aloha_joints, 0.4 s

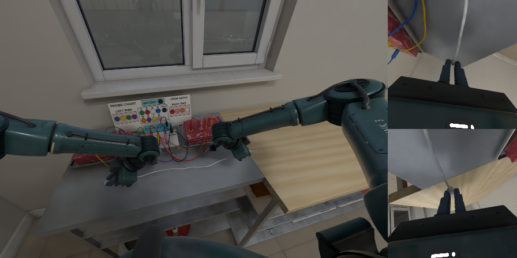R joints 96 41 -123 106 62 -99 -16, 450 -334 69, 12 -69 -71, 98 -1 18, 11. L joints 96 13 -124 94 79 -103 -2, 446 191 68, 10 74 -67, -98 -3 -18, 11. Torso joints 376. Base. Head -14 39. Camera 112 -21 515, 75 -19 -63, -25 -97 0
[1.667, 0.223, -2.162, 1.641, 1.387, -1.799, -0.042, 0.10, 1.672, 0.714, -2.143, 1.850, 1.082, -1.725, -0.281, 0.10, 0.376, 0.000, 0.000, 0.000, -0.249, 0.679]

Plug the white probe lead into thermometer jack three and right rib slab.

[1.710, 0.185, -2.136, 1.801, 1.237, -1.749, 0.434, 0.00, 1.694, 0.811, -2.174, 2.043, 0.774, -1.674, 0.122, 0.00, 0.377, 0.000, 0.000, 0.000, -0.249, 0.679]
